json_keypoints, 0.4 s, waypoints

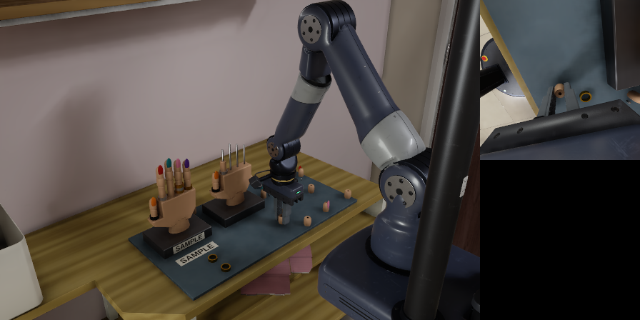R 432 -3 33, 0 0 -100, 100 1 0, 19. Base. Camera -308 746 745, 69 -56 -45, -64 -77 -3
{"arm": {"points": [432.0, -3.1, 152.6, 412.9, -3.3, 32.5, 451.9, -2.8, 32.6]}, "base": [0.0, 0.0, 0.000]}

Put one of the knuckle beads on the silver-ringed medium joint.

{"arm": {"points": [487.0, 29.7, 296.2, 477.6, 29.6, 176.2, 497.6, 29.9, 176.3]}, "base": [-0.1, 0.2, 0.000]}
